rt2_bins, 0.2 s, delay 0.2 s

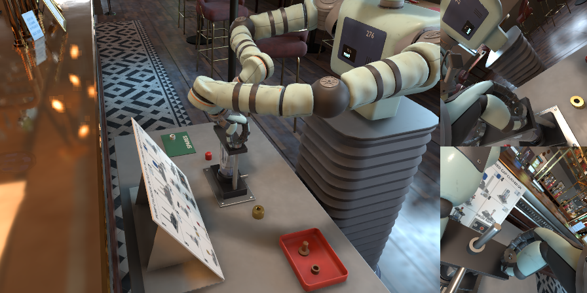R 479 -64 211, 0 1 -100, 93 -38 0, 22, tips 13 22 104, 21 57 105, 5 57 105. L 480 60 212, 0 0 -100, 94 34 0, 22, tips 14 -21 104, 21 -56 105, 5 -56 105. Base. Camera 783 818 750, -26 -78 -56, -95 31 1

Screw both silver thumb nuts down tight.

0 128 128 128 128 128 134 181 127 119 130 129 134 129 128 132 129 128 128 128 128 128 133 181 128 137 130 129 123 129 128 124 130 128 128 128
